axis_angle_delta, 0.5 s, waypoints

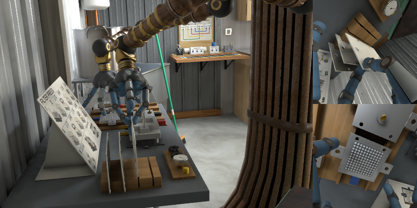R 654 -343 83, -7 7 -100, 69 72 0, 150, tips 0 -85 179, 146 0 158, 0 85 179, -146 0 158. L 760 159 167, 21 58 -79, -94 35 0, 0, tips 0 9 178, 115 0 177, 0 -8 178, -121 0 175. Base. Camera 1141 1104 484, -43 -86 -25, -89 46 -4

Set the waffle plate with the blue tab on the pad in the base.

right position: 0.0 0.0 0.0; gripper: 15.0; thumb: 0.0 0.0 0.0; index: 0.0 0.0 0.0; middle: 0.0 0.0 0.0; ring: 0.0 0.0 0.0
left position: -0.2 0.1 0.6; rotation: -0.57 0.35 0.75 1.0; thumb: 0.0 -1.7 -1.2; index: 0.0 0.0 0.0; middle: 0.0 2.7 -1.9; ring: 0.0 0.0 0.0
base: 0.0 0.0 0.0
